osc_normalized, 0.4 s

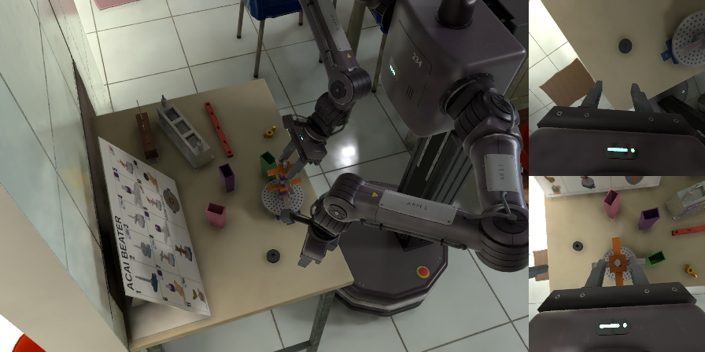R 440 50 179, 50 0 -87, 0 -100 0, 42. L 464 262 120, 17 -13 -98, -58 -81 1, 51. Base. Camera 731 748 1240, -18 -54 -83, -95 31 0

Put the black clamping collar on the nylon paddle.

[-0.003, -0.033, 0.281, -0.001, 0.002, 0.015, 0.23, 0.298, -0.310, -0.286, 0.150, 0.223, 0.116, 0.06, 0.000, 0.000, 0.000]
